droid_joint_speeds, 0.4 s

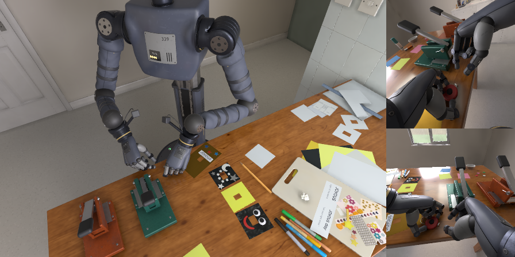R joints 18 18 -41 112 -143 64 -141, 436 54 46, -22 55 -81, 93 37 0, 7, tips 15 31 125, 15 62 125, 6 44 74, -10 40 66, -22 39 59. L joints -4 23 -23 127 15 -72 36, 411 110 -3, -3 -30 -95, -100 6 2, 23, tips 16 -21 106, 16 -74 108, 6 -44 74, -10 -40 66, -21 -39 59. Torso joints 789. Camera 819 392 766, -61 -25 -75, -32 95 -6

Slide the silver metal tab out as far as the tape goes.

[0.00, 0.00, 0.00, 0.00, 0.00, 0.00, 0.00, 0.93, 0.000, 0.000, 0.000, 0.000, 0.000, 0.000, 0.000, 0.000, 0.000, 0.000, 0.000, 0.000, 0.000, 0.000, 0.000, 0.00, 0.00, 0.00, -0.01, 0.00, 0.00, 0.00, 0.93, 0.000, -0.023, -0.009, 0.004, 0.024, -0.011, 0.000, 0.000, -0.006, 0.000, 0.000, -0.008, 0.002, -0.003, -0.008, 0.000]
